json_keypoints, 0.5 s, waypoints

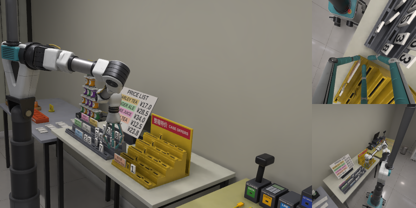R 341 -358 98, -1 -1 -100, 96 -27 0, 27, tips 0 -20 199, 17 10 199, -17 10 199. Base. Camera -898 -1525 774, 79 56 -24, 59 -80 6
{"arm": {"points": [341.7, -356.8, 217.7, 318.0, -351.4, 97.8, 363.7, -364.0, 97.6], "thumb": [0.0, -20.2, 199.4], "index": [17.1, 10.3, 199.0], "middle": [-17.3, 10.3, 199.2]}, "base": [0.0, 0.0, 0.000]}

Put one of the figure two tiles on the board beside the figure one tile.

{"arm": {"points": [396.2, -145.1, 223.7, 373.3, -138.7, 103.7, 419.3, -151.0, 103.8], "thumb": [0.0, -20.0, 199.4], "index": [17.2, 10.3, 198.9], "middle": [-17.4, 10.3, 199.1]}, "base": [0.0, -0.2, 0.000]}
